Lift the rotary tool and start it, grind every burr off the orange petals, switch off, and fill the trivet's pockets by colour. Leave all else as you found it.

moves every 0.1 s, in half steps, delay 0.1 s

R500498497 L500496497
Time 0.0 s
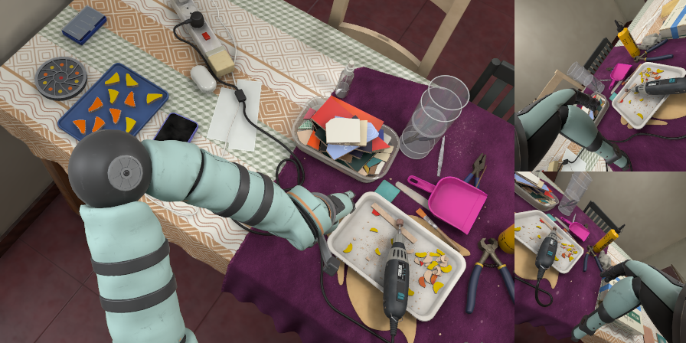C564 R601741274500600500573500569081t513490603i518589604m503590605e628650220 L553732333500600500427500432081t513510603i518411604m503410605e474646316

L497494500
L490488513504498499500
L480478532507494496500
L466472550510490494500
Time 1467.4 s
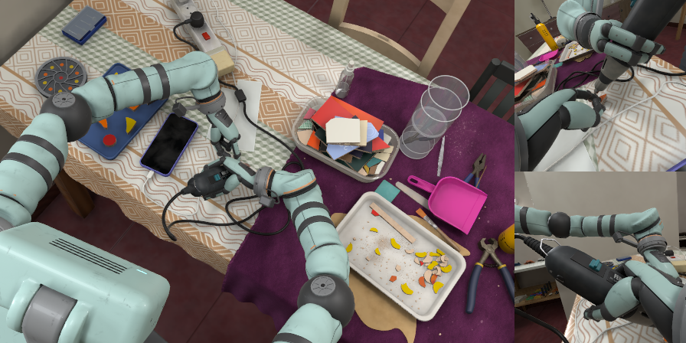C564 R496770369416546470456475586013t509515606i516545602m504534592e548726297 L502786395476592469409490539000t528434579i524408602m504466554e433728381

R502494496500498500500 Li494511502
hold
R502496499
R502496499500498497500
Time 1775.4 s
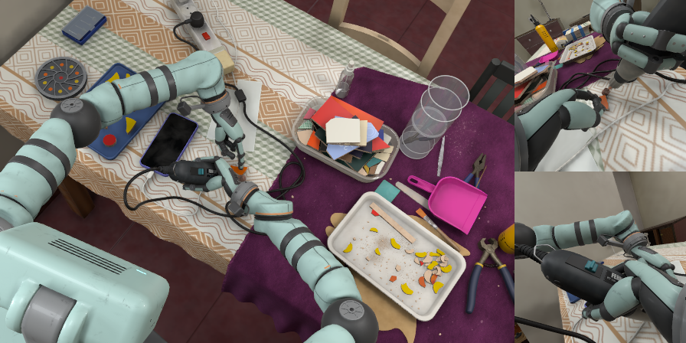C564 R488768373406533504499484599014t512514606i521547604m505533591e557729289 L505786396476592469409491541000t528435579i524408603m505466554e437730380

Li493509503
hold
Li493510503
Li493511503
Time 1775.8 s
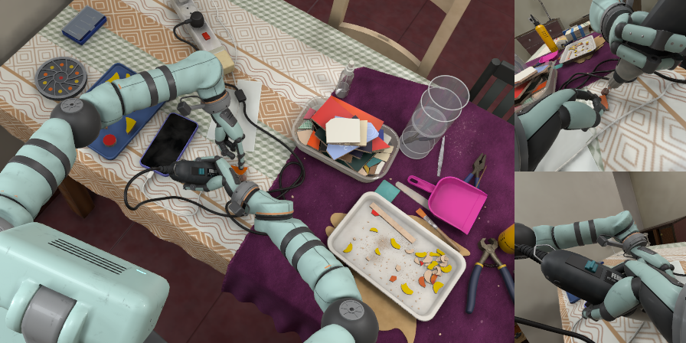C564 R489768374406533504499484599014t512514606i521547604m505533591e557729289 L505786396476592469409490541000t528435579i524408603m505466554e437730380

hold
hold
Li493511502
hold
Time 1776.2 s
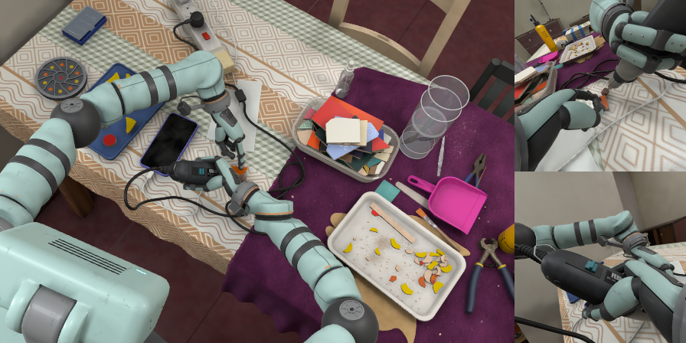C564 R489768374406533504499484599014t512514606i521547604m505533591e557729289 L505786396476592469409491541000t528435579i524408603m505466554e438730380

Li493510502
R500496500
R498496501
hold
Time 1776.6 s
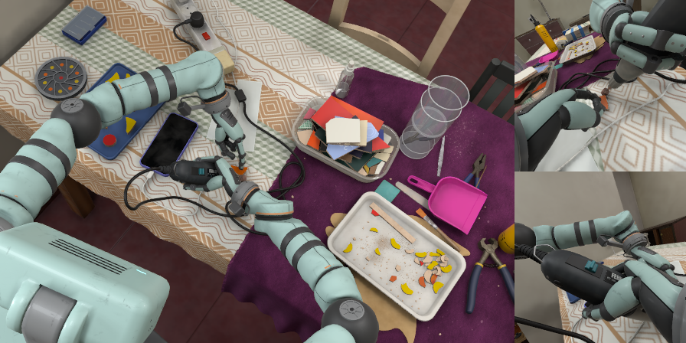C564 R488768374406533504499484599014t512514606i521547604m505533591e557729289 L505786395476592469409490541000t528435579i524408602m505466554e438730380

Li493509502
hold
Li493510503
Li493510503
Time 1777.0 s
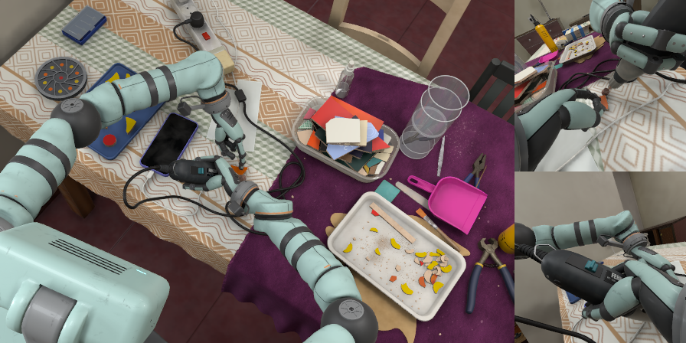C564 R488768374406533505499484599014t512514606i521547604m505533591e557729289 L505786395476592469409490541000t528435579i524408601m505466554e438730380

hold
Li493511503
hold
hold
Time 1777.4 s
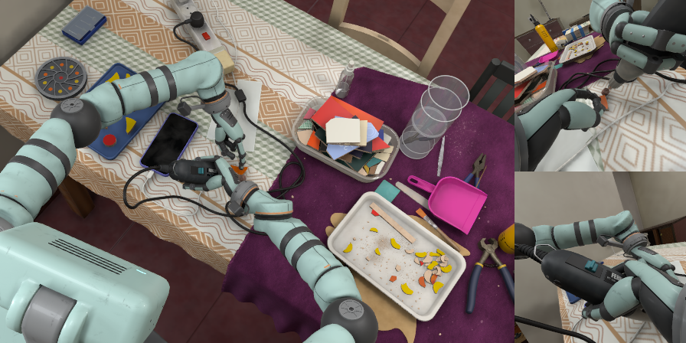C564 R488768374406533505499484599014t512514606i521547604m505533591e557729289 L505786395476592469409490541000t528435579i524408601m505466554e438730380

hold
Li493511504
Li493512504
Li493511504
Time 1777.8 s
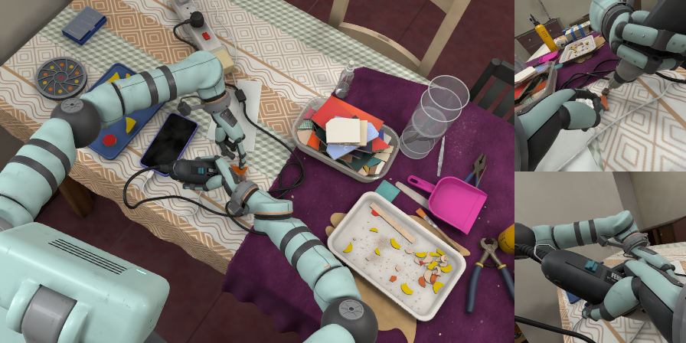C564 R488768374406533504499484599014t512514606i521547604m505533591e557729289 L505786396476592469409490541000t528435579i524408602m505466554e438730380

R503496500 Li493511503
Li493510503
Li493511503
Li493510503
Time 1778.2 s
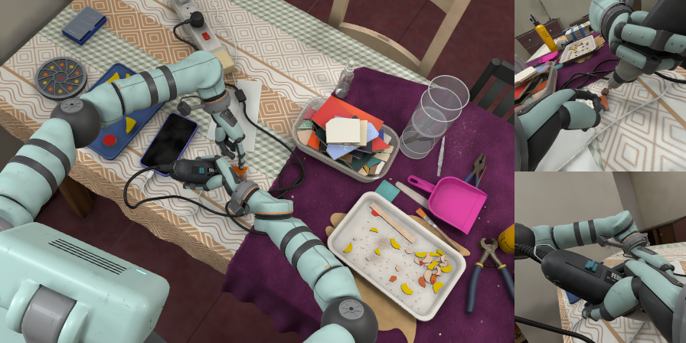C564 R489768374406533505499484599014t512514606i521547604m505533591e557729289 L505786396476592469409490541000t528435579i524408602m505466554e438730380

Li493509502
hold
hold
Li493510503
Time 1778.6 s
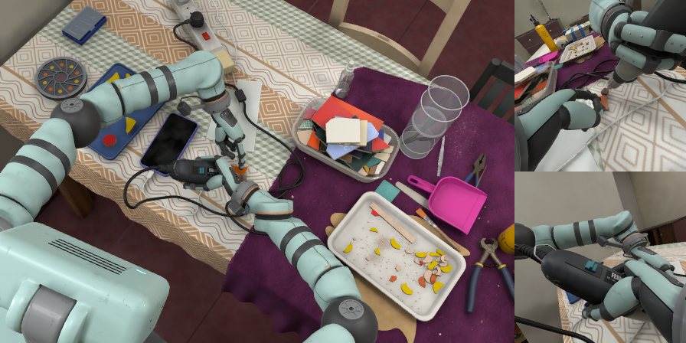C564 R489768374406533504499484599014t512514606i521547604m505533591e557729289 L505786396476592469409490541000t528435579i524408602m505466554e437730380

hold
hold
hold
hold
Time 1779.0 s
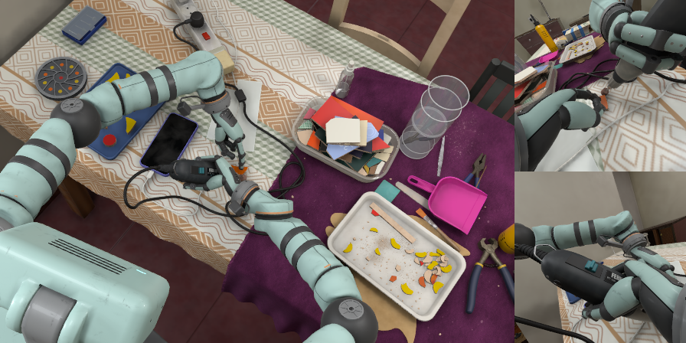C564 R488768374406533504499484599014t512514606i521547604m505533591e557729289 L505786396476592469409490541000t528435579i524407602m505466554e437730380

hold
hold
R501496502
Li493511503
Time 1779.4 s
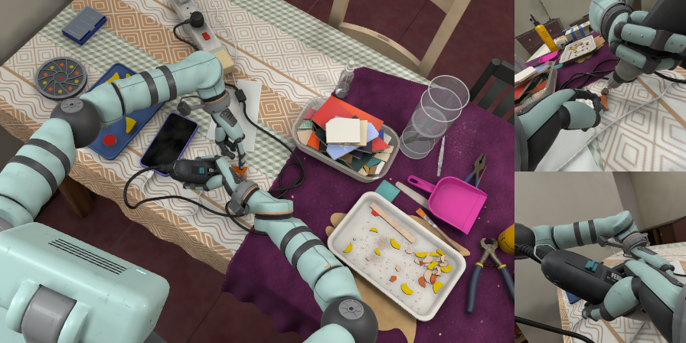C564 R488768374406533504499484599014t512514606i521547604m505533591e557729289 L505786396476592469409490541000t528435579i524407602m505466554e437730380

hold
hold
hold
hold
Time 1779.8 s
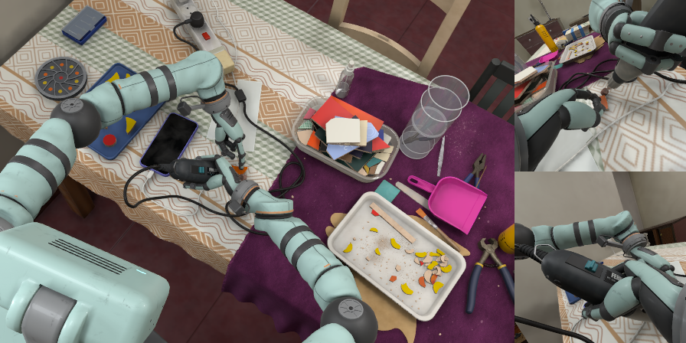C564 R489768374406533505499484599014t512514606i521547604m505533591e557729289 L505786396476592469409490541000t528435579i524408602m505466554e438730380

hold
hold
hold
R503496500
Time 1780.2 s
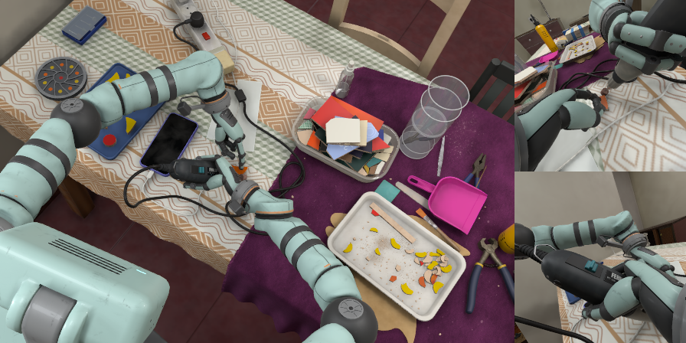C564 R489768374406533505499484599014t512514606i521547604m505533591e557729289 L505786396476592469409490541000t528435579i524408602m505466554e437730380

hold
hold
hold
hold
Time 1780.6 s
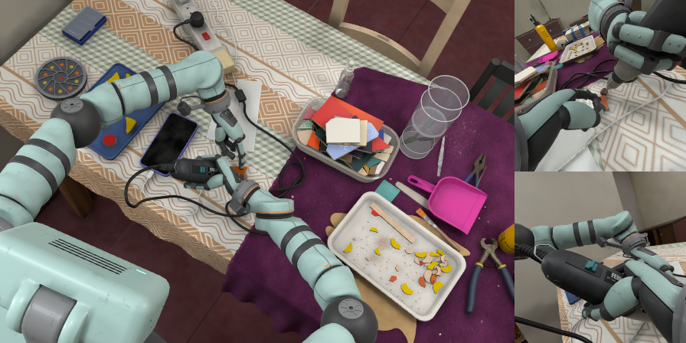C564 R489768374406533504499484599014t512514606i521547604m505533591e557729289 L505786396476592469409490541000t528435579i524408602m505466554e437730380

hold
hold
hold
hold
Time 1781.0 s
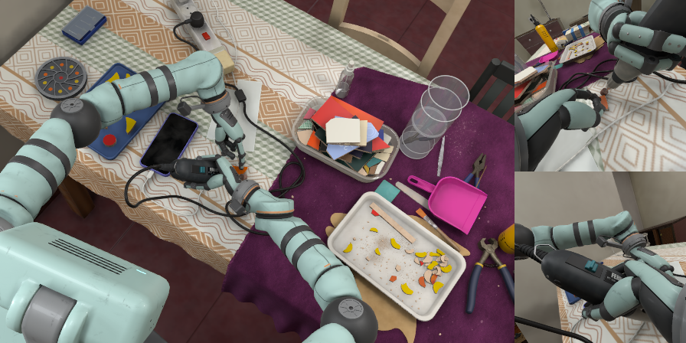C564 R489768374406533504499484599014t512514606i521547604m505533591e557729289 L505786396476592469409490541000t528435579i524408602m505466554e437730380

hold
hold
hold
hold
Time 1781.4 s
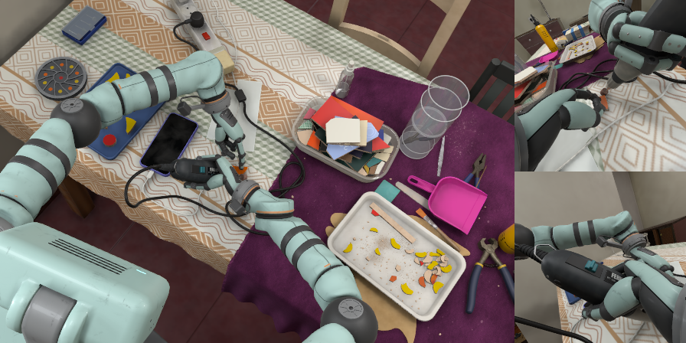C564 R489768374406533504499484599014t512514606i521547604m505533591e557729289 L505786396476592469409490541000t528435579i524408602m505466554e437730380

Li494511502
hold
hold
R501496502 Li494512503
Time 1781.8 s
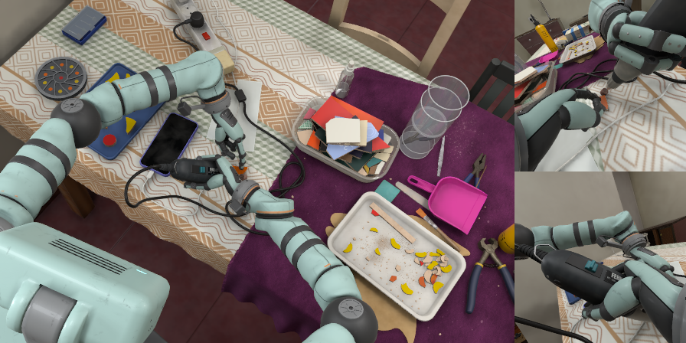C564 R489768374406533504499484599014t512514606i521547604m505533591e557729289 L505786395476592469409490541000t528435579i524408601m505466554e438730380

hold
hold
hold
hold
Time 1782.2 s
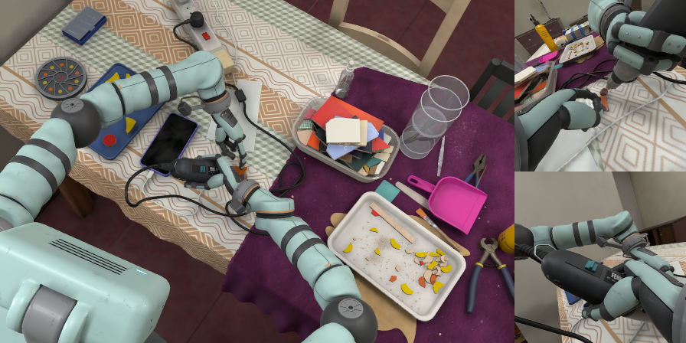C564 R489768375406533505499484599014t512514606i521547604m505533591e557729289 L505786395476592469409490541000t528435579i524408601m505466554e438730380

hold
Li494512504
hold
hold
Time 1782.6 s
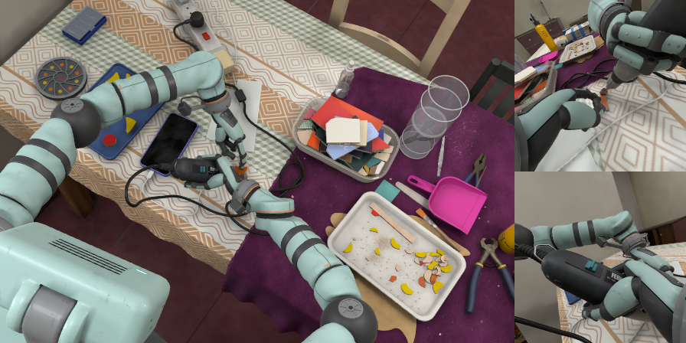C564 R489768375406533505499484599014t512514606i521547604m505533591e557729289 L505786395476592469409490541000t528435579i524408602m505466554e438730380

Li494511504
hold
hold
Li494510503
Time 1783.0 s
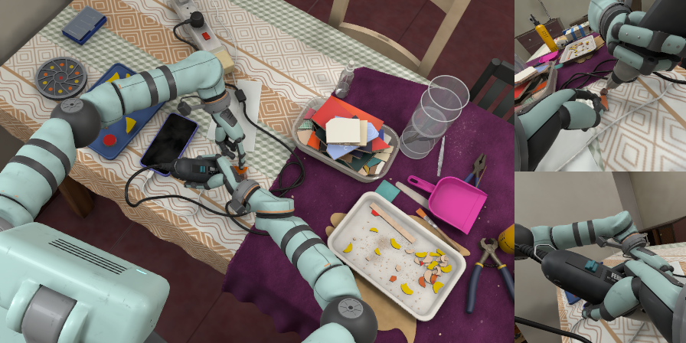C564 R489768375406533505499484599014t512514606i521547604m505533591e557729289 L505786396476592469409490541000t528435579i524408602m505466554e437730380

Li494511503
R502496499
hold
hold
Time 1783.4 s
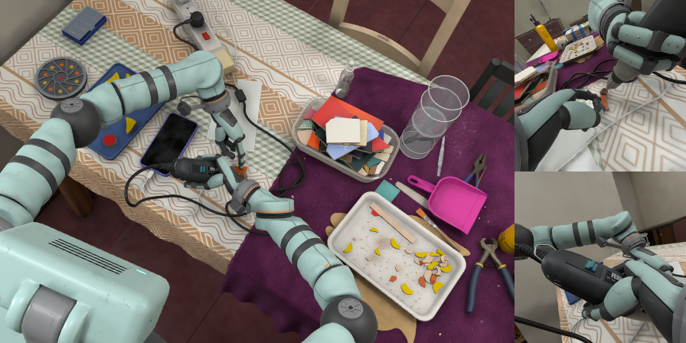C564 R489768375406533505499484599014t512514606i521547604m505533591e557729289 L505786396476592469409490541000t528435579i524408602m505466554e437730380

R502498499502498499500
Li494510502
R502496499500498500500
R502496499
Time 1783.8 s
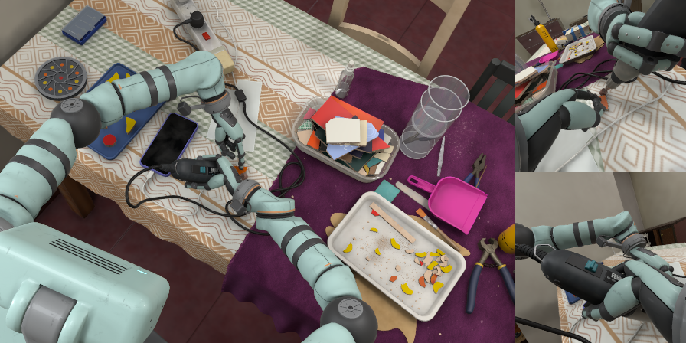C564 R489768374406534504498483599014t512514606i521547604m505533591e557729289 L505786396476592469409490541000t528435579i524408602m505466554e437730380

R502496499499498498500
hold
R502496499500498500500
hold
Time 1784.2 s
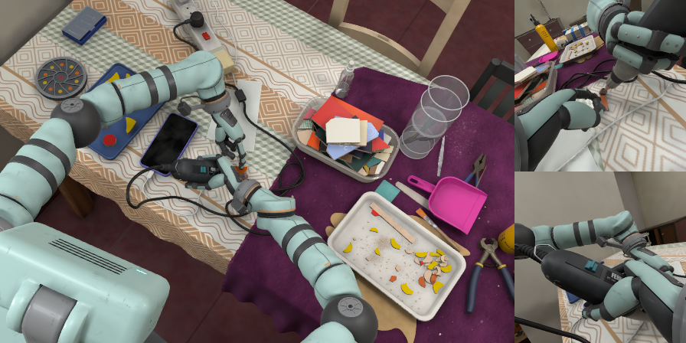C564 R489768374406534503497484599014t512514606i521547604m505533591e557728290 L505786396476592469409490541000t528435579i524408602m505466554e437730380

hold
R500498497502498499500
R500498497502496499500 Li494511503
R502496499
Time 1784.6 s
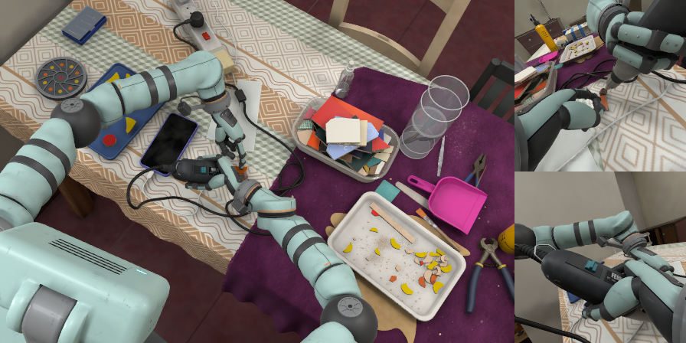C564 R489768374406533502496483599014t512514606i521547604m505533591e557728290 L505786396476592469409490541000t528435579i524408602m505466554e437730380

hold
R502496499500498500500 Li494511504
hold
R502496499
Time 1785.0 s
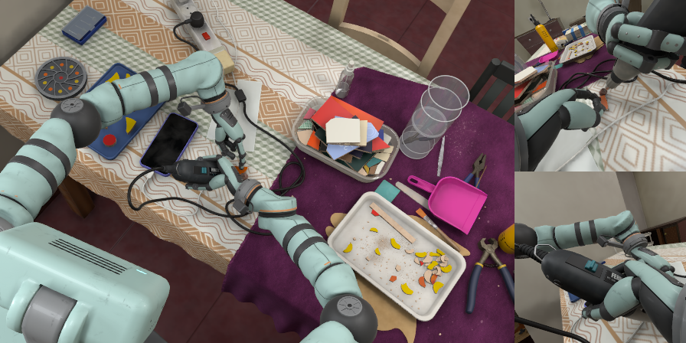C564 R490768374406533501495483599014t512514606i521547604m505533591e557728290 L505786396476592469409490541000t528435579i524408602m505466554e437730380

R502496499499498498500 Li493511503
R502496499499496498500
R502496499
Li494510503
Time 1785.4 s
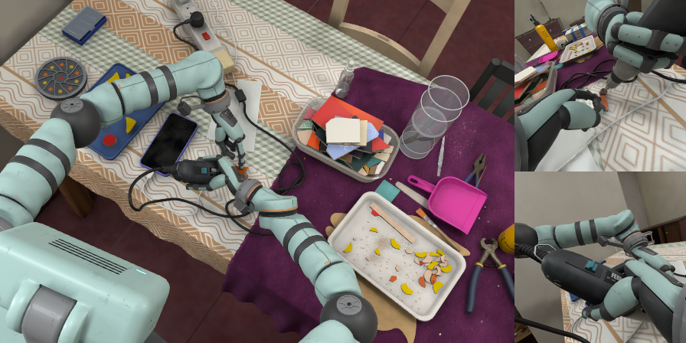C564 R490768374406534500494484599014t512514606i521547604m505533591e556727290 L505786396476592469409490541000t528435579i524408602m505466554e437730380

hold
hold
hold
hold
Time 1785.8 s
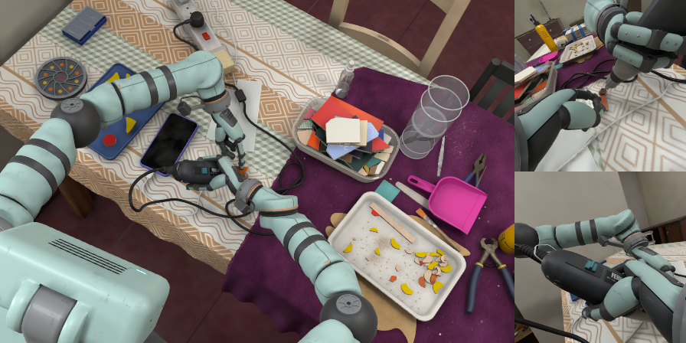C564 R490768373406534499494484599014t512514606i521547604m505533591e556727290 L505786396476592469409490541000t528435579i524407602m505466554e437730380

R500496500502502499500
R500496503
R500496503500502500500 Li493510502
R500496500500500500500
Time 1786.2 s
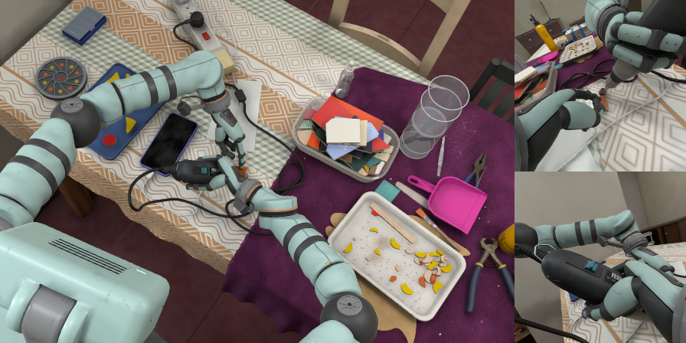C564 R490768374406534501495484599014t512514606i521547604m505533591e556727290 L505786396476592469409490541000t528435579i524407602m505466554e437730380

hold
R502496499
R502496499500498500500 Li493511503
hold
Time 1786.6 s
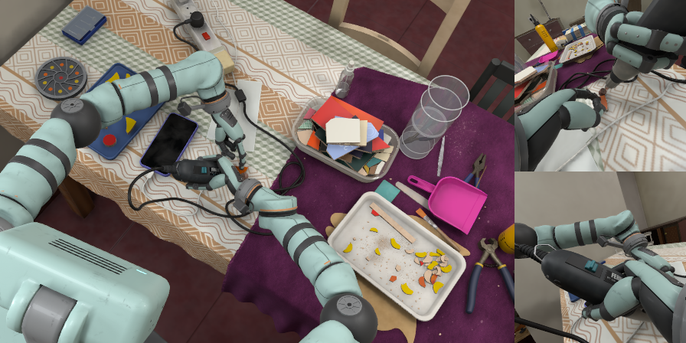C564 R490768374406534501495484599014t512514606i521547604m505533591e556727290 L505786395476592469409490541000t528435579i524407601m505466554e438730380

R502496499500498500500 Li493512503
hold
Li493512504
R502496499502498499500
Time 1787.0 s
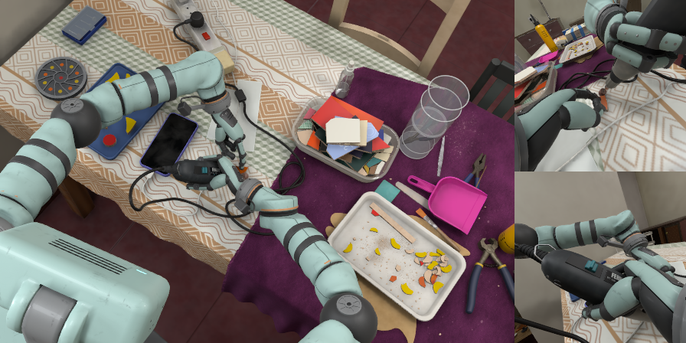C564 R490768374406533500494484599014t512514606i521547604m505533591e556727290 L505786395476592469409490541000t528435579i524408601m505466554e438730380

Li493512504
R502498499500498500500
hold
R502496499500498500500
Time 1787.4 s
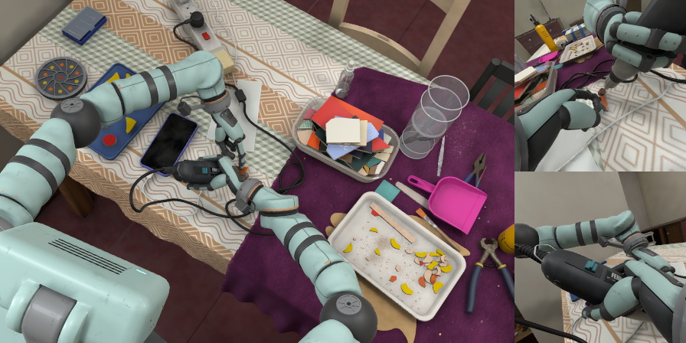C564 R490768373406533499493483598014t512514606i521547604m505533591e556727290 L505786395476592469409490541000t528435579i524408602m505466554e438730380

hold
hold
R500496497499498498500
hold
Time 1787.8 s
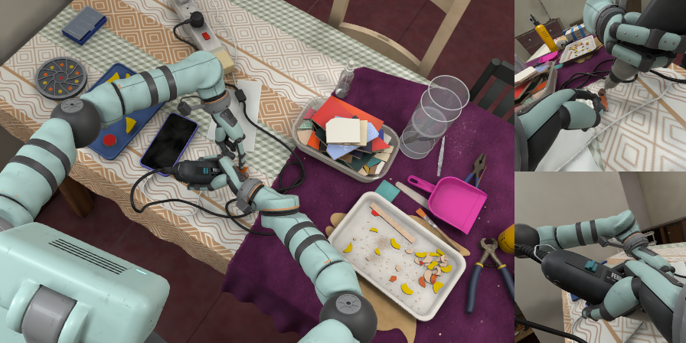C564 R490768373406533499493483598014t512514606i521547604m505533591e556727290 L505786395476592469409490541000t528435579i524408602m505466554e438730380

R502498499500498500500
hold
R502496499502498499500
Li493512503
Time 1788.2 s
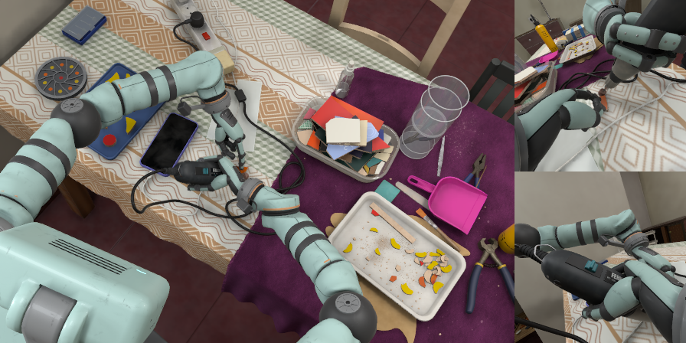C564 R490768373406533498492484598014t512514606i521547604m505533591e556726291 L505786395476592469409490541000t528435579i524408602m505466554e438730380

R502496499500498500500
hold
R502496499500498500500
hold
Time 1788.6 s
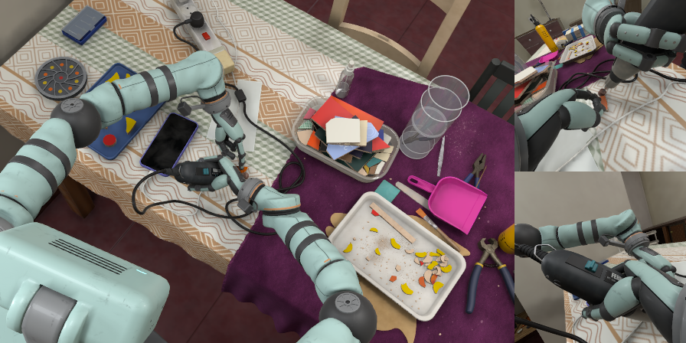C564 R490768373406533497491484598014t512514606i521547604m505533591e556726291 L505786395476592469409490541000t528435579i524408602m505466554e438730380

hold
R502496499500498497500 Li494511502
hold
R502496499500498500500
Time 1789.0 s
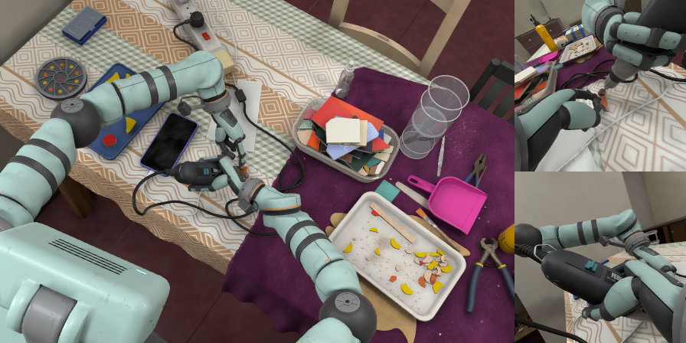C564 R491768373406534496490484598014t512514606i521547604m505533591e556726291 L505786395476592469409490541000t528435579i524408602m505466554e438730380

Li493513503
hold
R502496499500498500500
hold
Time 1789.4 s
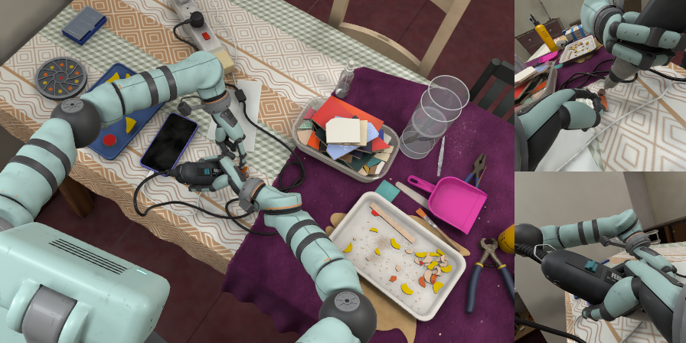C564 R491768373406534495489484598014t512514606i521547604m505533591e556726291 L505786395476592469409490541000t528435579i524408601m505466554e438730380

hold
Li494513504
hold
R502498499499498498500
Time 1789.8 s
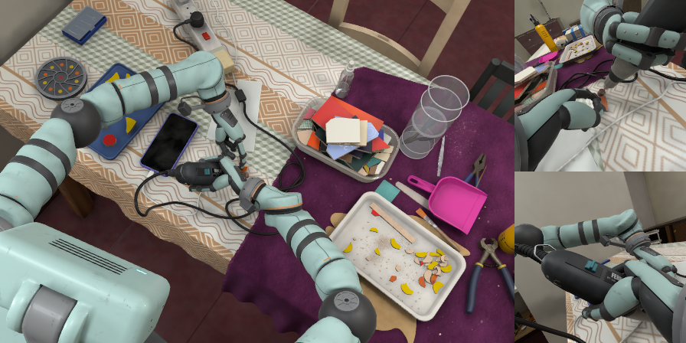C564 R491768372406533494488484598014t512514606i521547604m505533591e556726291 L505786395476592469409490541000t528435579i524408602m505466554e438730380

Li494512504
R502496499502498499500
hold
R502496499500498500500
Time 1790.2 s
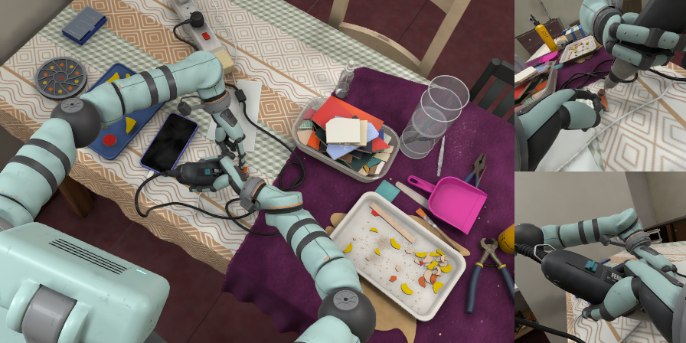C564 R491768372406534493487483598014t512514606i521547604m505533591e556725292 L505786396476592469409490541000t528435579i524408602m505466554e437730380

Li494511503
hold
hold
hold
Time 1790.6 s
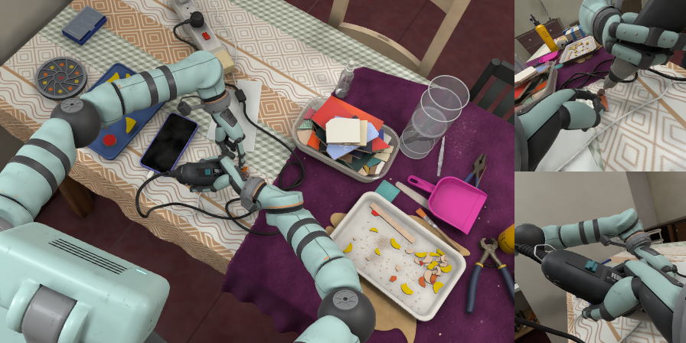C564 R491768372406533493487484598014t512514606i521547604m505533591e555725292 L505786396476592469409490541000t528435579i524408602m505466554e437730380

R500498500
hold
hold
hold
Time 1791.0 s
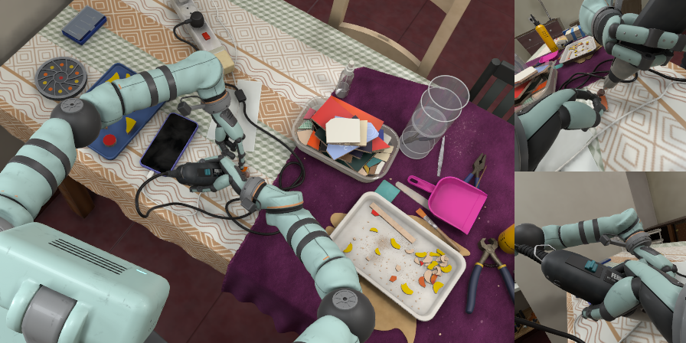C564 R491768372406533493487484598014t512514606i521547604m505533591e555725292 L505786396476592469409490541000t528435579i524408602m505466554e437730380

hold
R500496497 Li494510502
hold
R502496499500498500500
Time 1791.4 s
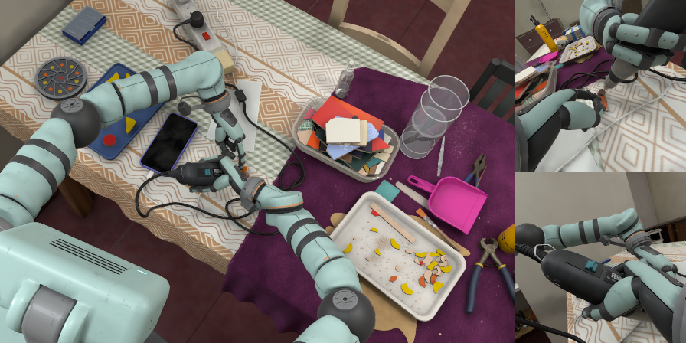C564 R491768372406533493487484598014t512514606i521547604m505533591e555725292 L505786396476592469409490541000t528435579i524408602m505466554e437730380

Li494511503
hold
R502496499502498499500 Li494512503
hold
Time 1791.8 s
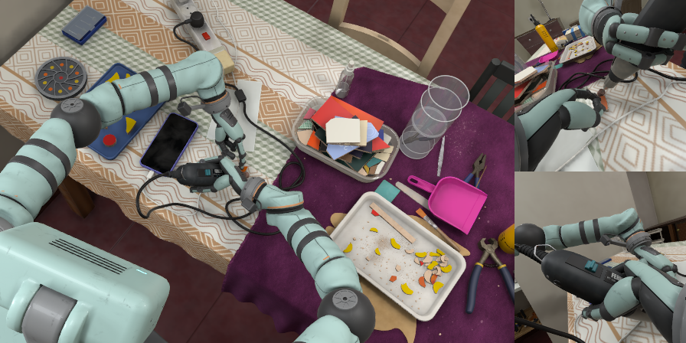C564 R491768372406533492486484598014t512514606i521547604m505533591e555725292 L505786396476592469409490541000t528435579i524408602m505466554e437730380

R502498499500498500500
hold
hold
Li494511504
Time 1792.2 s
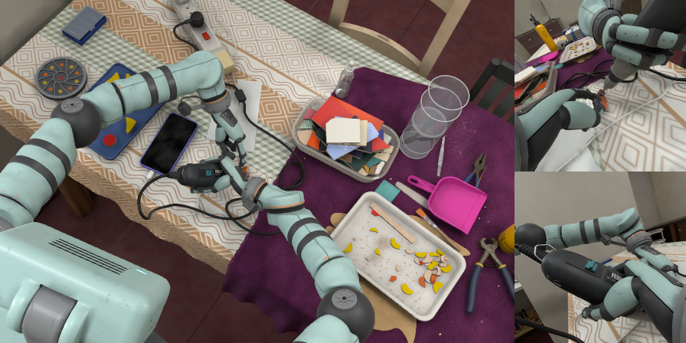C564 R491768372406533491485483597014t512514606i521547604m505533591e555725292 L505786395476592469409490541000t528435579i524408602m505466554e438730380

R500496497499498498500
hold
hold
Li494511503
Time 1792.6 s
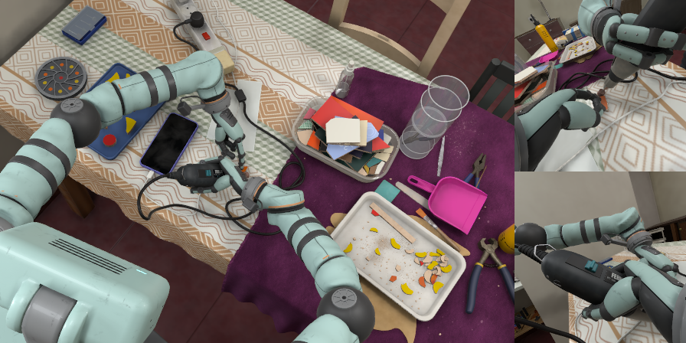C564 R491768372406534491484484598014t512514606i521547604m505533591e555725292 L505786396476592469409490541000t528435579i524408602m505466554e437730380

R502496499500498500500
hold
hold
hold
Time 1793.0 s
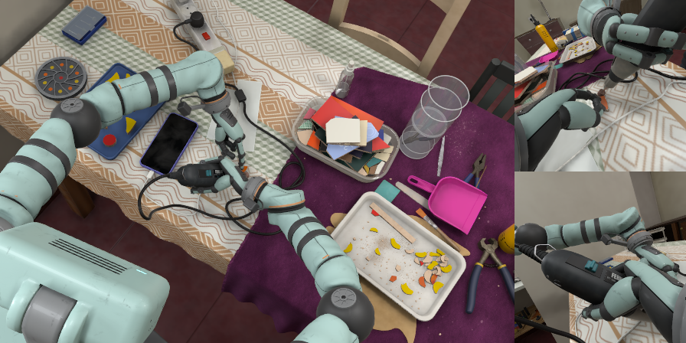C564 R491768371406533490484484597014t512514606i521547604m505533591e555725292 L505786396476592469409490541000t528435579i524408602m505466554e437730380

R502496499502498499500
hold
hold
Li493510502
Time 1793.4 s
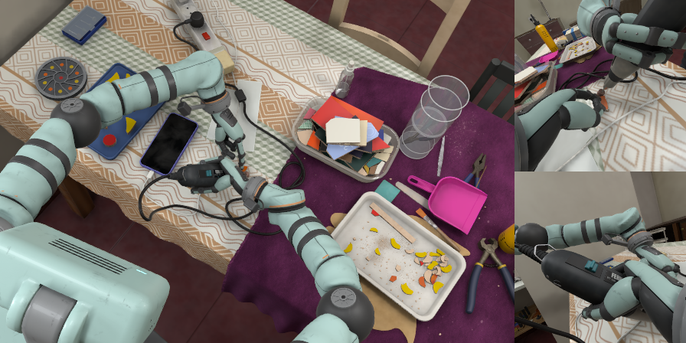C564 R492768371406534489483484597014t512514606i521547604m505533591e555725292 L505786396476592469409490541000t528435579i524408602m505466554e437730380

hold
hold
hold
Li493511503
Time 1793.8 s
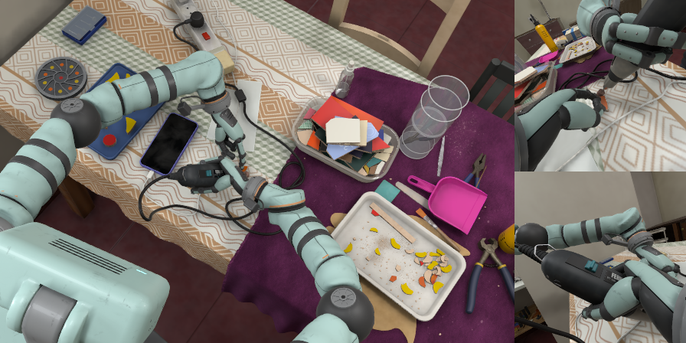C564 R492768371406534489483484597014t512514606i521547604m505533591e555725292 L505786395476592469409490541000t528435579i524407601m505466554e437730380

Li493512503
R502498499
hold
R502496499500498500500 Li493512504
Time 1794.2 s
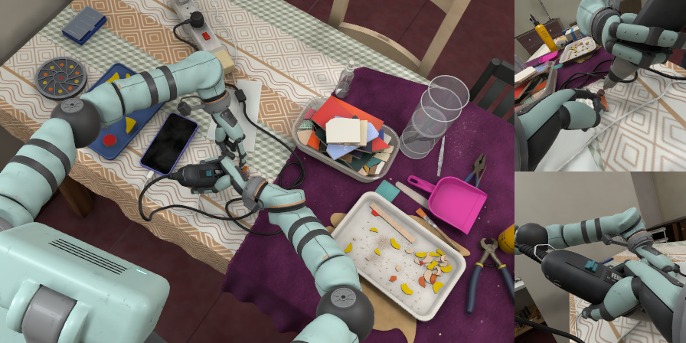C564 R492768371406534489483484597014t512514606i521547604m505533591e555725292 L505786395476592469409490541000t528435579i524408601m505466554e438730380

hold
hold
hold
hold
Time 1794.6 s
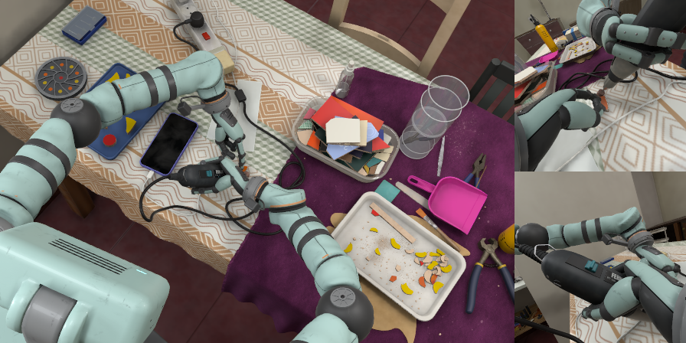C564 R492768371406533489482484597014t512514606i521547604m505533591e555725292 L505786396476592469409490541000t528435579i524408602m505466554e437730380

hold
R501498502
hold
hold
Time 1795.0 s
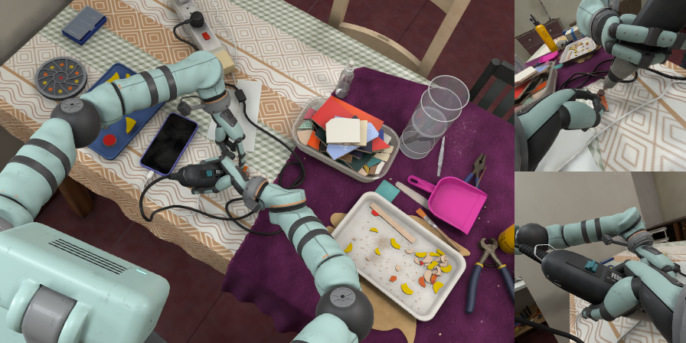C564 R492768371406533489483484597014t512514606i521547604m505533591e554725293 L505786395476592469409490541000t528435579i524408602m505466554e437730380

hold
R502496499
R502496499500498500500
R503496497500496500500 Li493511503
